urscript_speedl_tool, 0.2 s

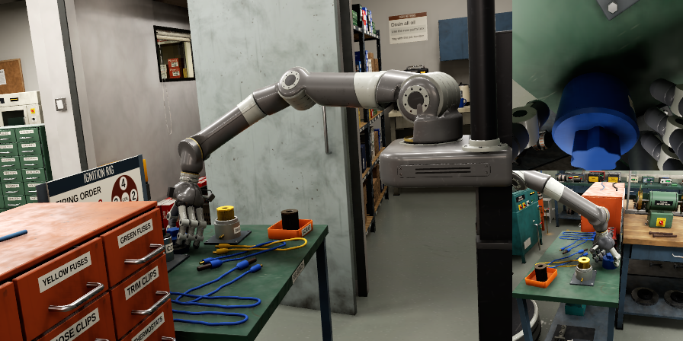R -283 458 1679, -25 95 -18, 56 -1 -83, 95, tips 0 -61 176, 30 59 178, 0 58 178, -30 59 178. Base. Camera 502, -1 16 99, 100 9 0

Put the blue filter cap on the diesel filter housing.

speedl(in_tool([-0.041, -0.004, 0.019, -0.01, -0.11, -0.10]), a=5)
rq_move(95)
set_thumb([0.000, 0.000, 0.000])
set_index([0.000, 0.000, 0.000])
set_middle([0.000, 0.000, 0.000])
set_ring([0.000, 0.000, 0.000])
set_base([0.000, 0.000, 0.00])
